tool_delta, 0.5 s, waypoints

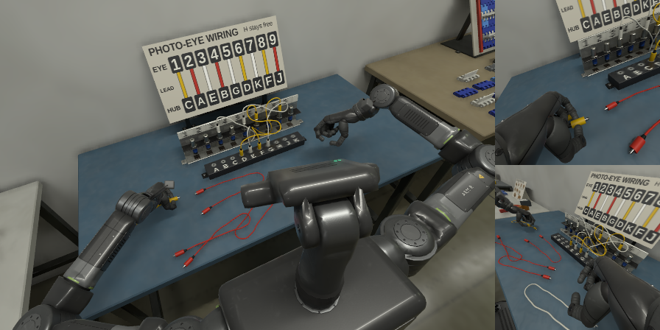R 231 622 647, -29 88 -37, -78 0 62, 9, tips 17 30 107, 18 64 107, 7 44 74, -10 40 66, -21 39 60. L -299 741 515, 33 93 17, 42 2 -91, 2, tips 18 -34 106, 18 -57 108, 6 -45 62, -10 -43 56, -22 -42 51. Base. Camera 785, -4 74 67, 100 6 0

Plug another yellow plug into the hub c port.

R498500500500500500501t500499500i500500500m500500500r500500500l499500500 L575481512491456553498t501493496i501508496m500500500r500500500l501501501 B500500500
